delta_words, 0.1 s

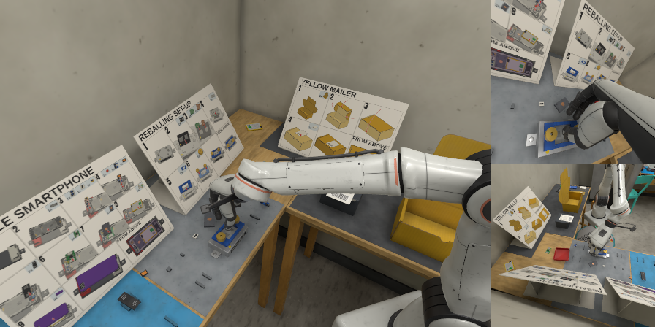R -46 688 579, 1 100 -1, -44 1 90, 26, tips 23 43 177, 33 91 178, 9 90 178, -14 57 93, -30 55 84. Camera 752, 1 63 77, 100 -2 0

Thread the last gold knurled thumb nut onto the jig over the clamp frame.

R right 11 up 1 near 14 tipaway 0 close 1t499500500i500500500m500499499r500500499l500500500
